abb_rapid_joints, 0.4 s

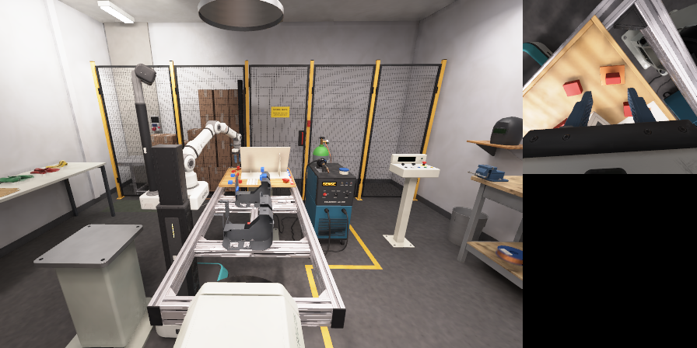R joints 22 55 59 -1 65 103, 714 -261 144, 0 -1 -100, 82 -57 0, 51. Torso joints 605. Base. Camera -1298 -544 638, 95 3 -30, 3 -100 0
MoveAbsJ [21.6,55.4,59.2,-0.6,65.3,103.4], vmax, fine, tool0;
g_MoveTo 51.1;
Set_torso [605.2];
Set_base [0.0,0.0,0.0];

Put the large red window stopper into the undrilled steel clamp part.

MoveAbsJ [21.5,59.1,54.4,-0.6,66.0,103.8], vmax, fine, tool0;
